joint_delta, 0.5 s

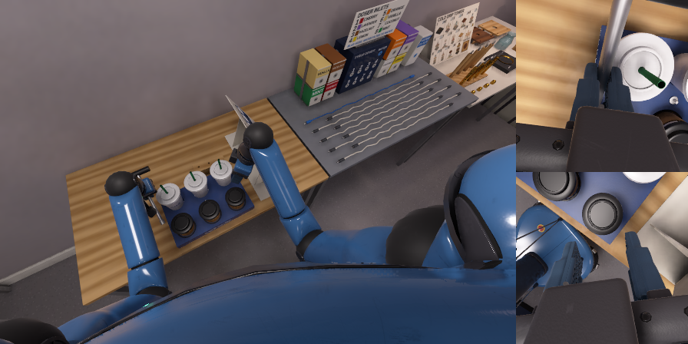R joints -17 9 116 14 -112 -38, 471 -43 294, 14 28 -95, 88 -47 0, 46. L joints 9 3 105 -2 -89 6, 518 292 199, 32 9 -94, 27 -96 0, 11. Torso joints 841. Base. Head -14 60. Camera 95 -17 950, 48 -12 -87, -25 -97 0

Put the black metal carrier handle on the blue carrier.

R411701241469503410500 L405408623430673571489 B500500500
